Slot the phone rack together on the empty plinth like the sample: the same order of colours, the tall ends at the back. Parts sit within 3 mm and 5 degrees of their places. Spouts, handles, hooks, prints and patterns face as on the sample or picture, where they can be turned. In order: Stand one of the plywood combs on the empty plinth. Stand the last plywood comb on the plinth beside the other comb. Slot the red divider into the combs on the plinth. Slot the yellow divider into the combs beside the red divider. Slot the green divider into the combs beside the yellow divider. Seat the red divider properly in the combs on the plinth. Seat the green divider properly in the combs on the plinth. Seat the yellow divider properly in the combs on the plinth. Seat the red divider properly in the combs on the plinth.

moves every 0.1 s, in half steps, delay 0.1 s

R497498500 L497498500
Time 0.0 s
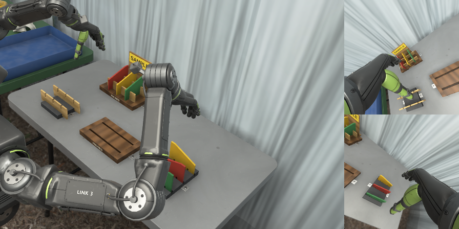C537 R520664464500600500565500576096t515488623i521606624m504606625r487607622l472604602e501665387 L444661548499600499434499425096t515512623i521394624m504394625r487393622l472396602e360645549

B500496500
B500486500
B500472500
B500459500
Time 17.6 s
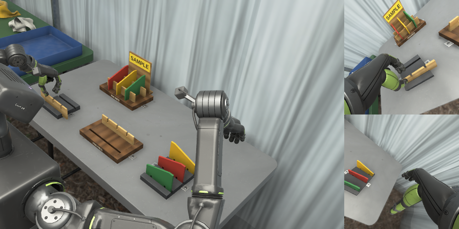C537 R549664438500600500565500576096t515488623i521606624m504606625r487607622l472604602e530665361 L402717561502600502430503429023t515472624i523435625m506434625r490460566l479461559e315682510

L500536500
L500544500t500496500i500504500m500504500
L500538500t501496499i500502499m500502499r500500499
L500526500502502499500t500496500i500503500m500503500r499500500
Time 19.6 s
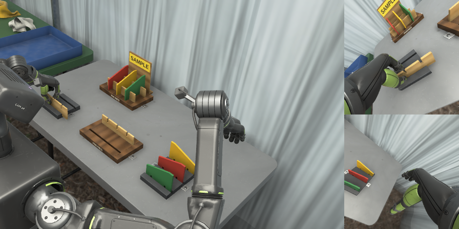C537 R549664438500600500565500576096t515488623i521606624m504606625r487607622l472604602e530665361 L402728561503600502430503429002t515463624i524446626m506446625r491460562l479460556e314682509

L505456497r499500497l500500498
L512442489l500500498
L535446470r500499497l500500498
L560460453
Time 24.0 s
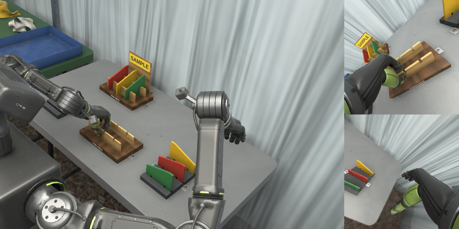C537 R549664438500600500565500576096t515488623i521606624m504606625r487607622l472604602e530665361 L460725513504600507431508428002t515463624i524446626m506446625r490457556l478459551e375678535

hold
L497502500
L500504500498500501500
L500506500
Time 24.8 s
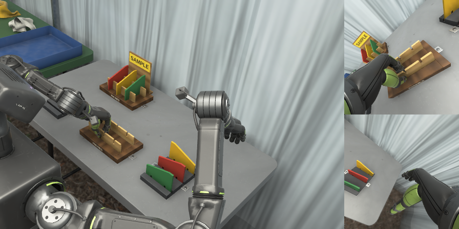C537 R549664438500600500565500576096t515488623i521606624m504606625r487607622l472604602e530665361 L460727513503600505431506428003t515463624i524445626m507446625r490457556l478459551e375679535

Lt500505500i500495500m500495500
Lt500510500i500489500m500490500r500502504l500500503
Lt500506500i500491500l500501503
Li500495500r500502507l501502506
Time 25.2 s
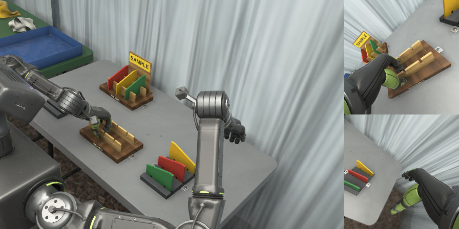C537 R549664438500600500565500576096t515488623i521606624m504606625r487607622l472604602e530665361 L460727514503600505431506428019t515471624i524437626m507438625r490458558l478459553e375679535

Ll500501503
Lr500500504l500500503
Lr500500502l500500502
Lr500500502
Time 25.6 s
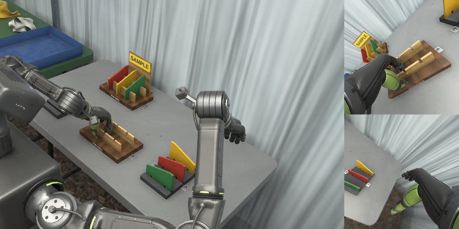C537 R549664438500600500565500576096t515488623i521606624m504606625r487607622l472604602e530665361 L460727514503600505431506428023t515472624i524434626m507434625r490459564l478460558e375679535

Lr500500502
Ll501500501
hold
L497496500
R501502494 L497488500
R505506487 L497476500l500501501
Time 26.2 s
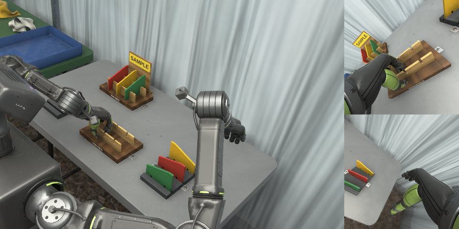C537 R549664438500600500565500576096t515488623i521606624m504606625r487607622l472604602e530665361 L460727514503600505431506428023t515472624i524434626m507434625r490459566l479460559e375678535

R513514474 L499454498
R520522462 L502434496
R526530450 L522426487e531454493
R529536443 L546432472
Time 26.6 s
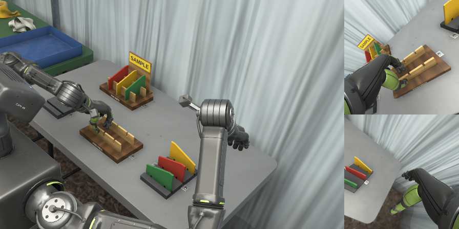C537 R553669432500600500565500576096t515488623i521606624m504606625r487607622l472604602e528670354 L461716513504600505431506428023t515472624i524434626m507434625r490460566l479461560e378672535

R529534448 L571454458
R524528458 L586476452498500501500
R515518472499502498500 L594488449
R506510484 L594490446e603482459
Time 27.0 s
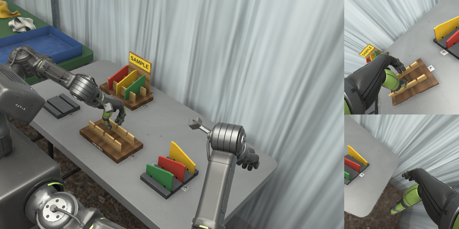C537 R560676421500600501565500576096t515488623i521606624m504606625r487607622l472604602e525675346 L477707503502600504431505428023t515472624i524434626m507434625r490460566l479461560e399667529

R500502493 L594492446499502498500
L594492446
L594492446
R498496501 L594492446499500498500
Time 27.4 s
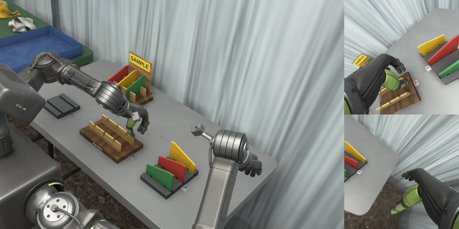C537 R560677420500600500565500576096t515488623i521606624m504606625r487607622l472604602e525675345 L498706491502600504431504428023t515472624i524434626m507434625r490460566l479461560e420665518

L592494447e579494428
L588496448499502498500
L575506454
L559518466499500498500
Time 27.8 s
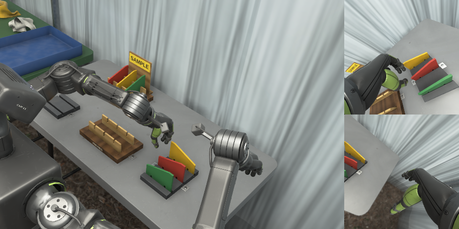C537 R560677420500600500566500576096t515488623i521606624m504606625r487607622l472604602e525675345 L520706478502600503430503429023t515472624i524434626m507434625r490460566l479461560e436665502

L533524481
L513520494
L502512499
hold
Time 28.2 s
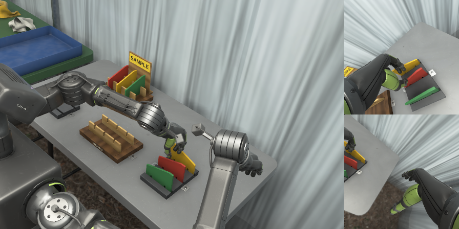C537 R560677420500600500566500576096t515488623i521606624m504606625r487607622l472604602e525675345 L525710476502600503430503428023t515472624i524434626m507434625r490460566l479461560e439668497

hold
hold
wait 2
R494496499
R494494499
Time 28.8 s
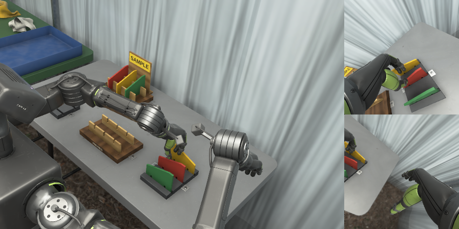C537 R560677420500600500566500576096t515488623i521606624m504606625r487607622l472604602e525675345 L525711476502600503430503428023t515472624i524434626m507434625r490460566l479461560e439668497

hold
hold
hold
L497508500
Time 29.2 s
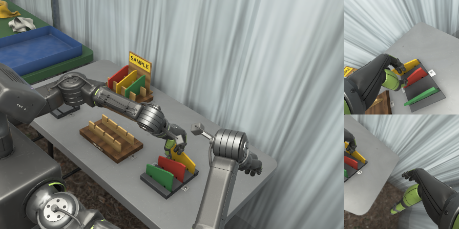C537 R560676420500600500566500576096t515488623i521606624m504606625r487607622l472604602e525675345 L525711476502600503430503428023t515472624i524434626m507434625r490460566l479461560e439668497

L496520498
L496536498
L496544498500502500500t500496500i500504500m500504500e503518500
L495540496t500495499i500504499m500502499r500500499l500500499
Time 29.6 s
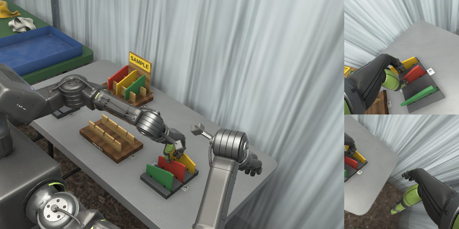C537 R560677420500600500566500576096t515488623i521606624m504606625r487607622l472604602e525675345 L525719475502600502430503429019t515470624i524437626m507436625r490460566l479461560e440671498

L496526498t500497500i500503499m500503500r500501500
L496512498500500500500t500495499i499504499m500502500r500500499
Lt500500501i500500501m500501501r500500501
Lt500496499i500502500m500502499r500500499
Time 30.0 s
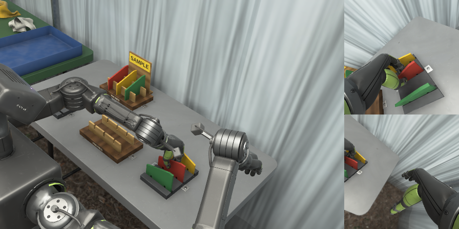C537 R560676420500600500565500576096t515488623i521606624m504606625r487607622l472604602e525675345 L525722475502600502430503429012t515466624i523440625m506438625r490460566l478461559e440673498

Lt500498500i500503500m500504500r500500501l501500501
Lt500497500i500505500
Lm500503501
Lt500498500i500504500m500504500
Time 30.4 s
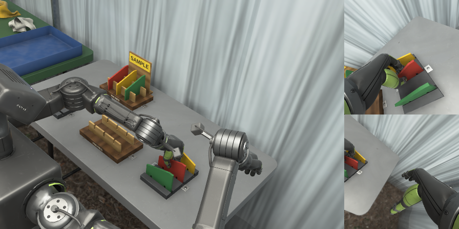C537 R560676420500600500565500576096t515488623i521606624m504606625r487607622l472604602e525675345 L525722475502600502430503429006t515464624i524443625m506442625r490460567l479461560e440673498

Lt500497500i500505500m500505500
Lt500501500i500501500m500505500
Lt500499500i500502499m500501500
Lt501490497i499505498m499503498r500500498l500499499
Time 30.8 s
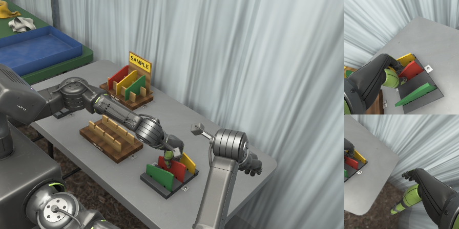C537 R560676420500600500565500576096t515488623i521606624m504606625r487607622l472604602e525675345 L525722475502600502430503429004t515465624i524446626m507446626r490460567l479461560e440673498

Lt502481493i498508497m499506496r500500497l500500497
Lt502477491i497511496m499509495r500500497
L497496500r500500497l501500497
L497488500m499510495r500500497
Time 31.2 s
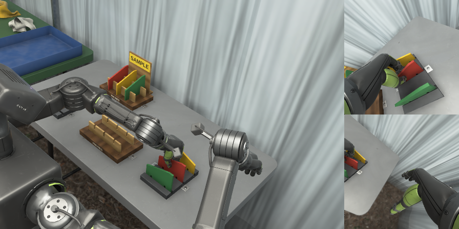C537 R560677420500600500566500576096t515488623i521606624m504606625r487607622l472604602e525675345 L525722475502600502430503429001t515462624i523446626m506446625r490460563l479461557e440673498

L496476501i498512495r500500497l501499497
L495456503500498500500r500500497
L490442507500494500500
L474444518500484500500i497511495r500499497l500500498
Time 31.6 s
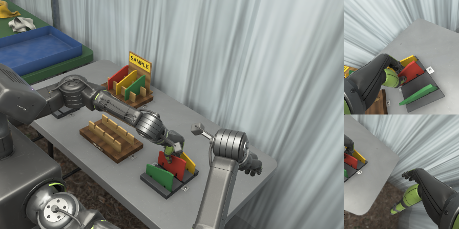C537 R560677420500600500565500576096t515488623i521606624m504606625r487607622l472604602e525675345 L524714476502600503431503427001t515462624i525447625m505446625r490460560l479460554e439669498

L457454530500474500500
L449468536500468500500e483476517
L447480540500464500500r499499498l500499499e481478518
L446486541500464500500e477468516
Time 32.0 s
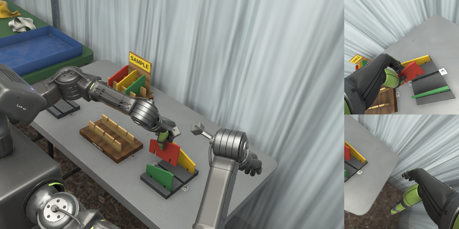C537 R560676420500600500565500576096t515488623i521606624m504606625r487607622l472604602e525675345 L513707484501600503453503412000t515462624i524447625m505446625r490459557l479460552e435664503

L446490541500464500500e477472516
L446490541500464500500r500498499l500499499e480482517
L446492541498464501500e481490518
L446492541500464503500e478476513
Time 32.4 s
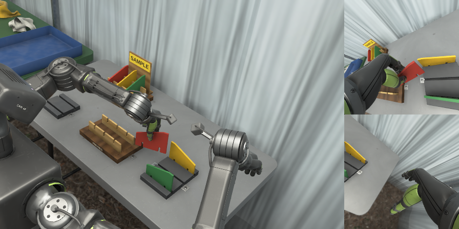C537 R560676420500600500565500576096t515488623i521606624m504606625r487607622l472604602e525675345 L503705492501600503475503403000t515462624i524447625m505446625r490457556l478458551e429659507

L447492540501466502500e473460507
L446490538500466500500e471452504
L444490539500464500500e471454501
L446490541500464500500e472454498
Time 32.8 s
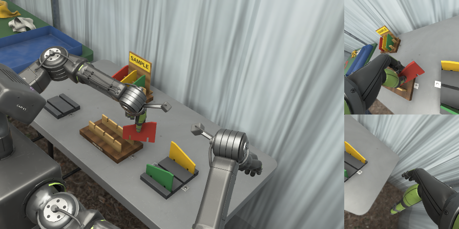C537 R560676420500600500565500576096t515488623i521606624m504606625r487607622l472604602e525675345 L492704501500600503501503400000t515462624i524447625m505446625r490457556l478458551e423650509

L447492540498464501500e474464501
L447492540498466501500e474468501
L446492541501466502500e473474504
L446492541501464502500e475480506
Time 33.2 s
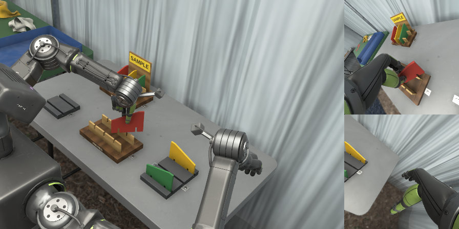C537 R560677420500600500565500576096t515488623i521606624m504606625r487607622l472604602e525675345 L480703510499600503527503404000t515462624i524447625m505446625r490457556l478458551e416643510

L447490540500464500500e474476501
L446492541500464500500e472482505
L447492540500464500500e474492511
L447496540500466500500
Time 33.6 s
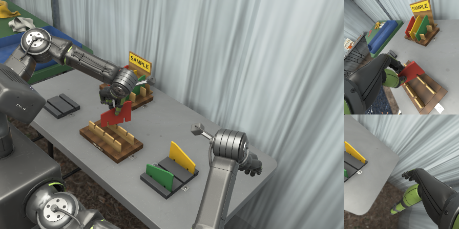C537 R560676420500600500566500576096t515488623i521606624m504606625r487607622l472604602e525675345 L468701520498600503556503417000t515462624i524447625m505446625r490457556l478458551e409639512

L449500538500468500500e475494510
L456508531498472501500e483488500
L466512524500478500500
L479516515501486502500
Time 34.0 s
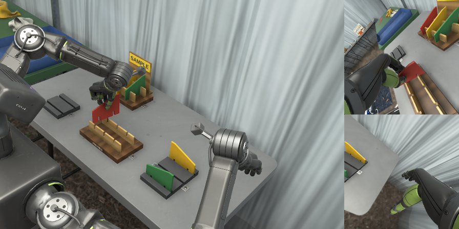C537 R560676420500600500565500576096t515488623i521606624m504606625r487607622l472604602e525675345 L460703526498600502569503428000t515462624i524447625m505446625r490457556l478458551e404638514

L489516508
L494508502500498500500
hold
L497498500
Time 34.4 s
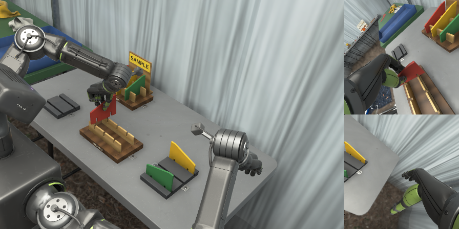C537 R560676420500600500565500576096t515488623i521606624m504606625r487607622l472604602e525675345 L459705527497600502572504430000t515462624i524447625m505446625r490457556l478458551e404639515

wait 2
L499502498501498502500
L498504497504496502500
L498506497504496502500
L498506497504496502500
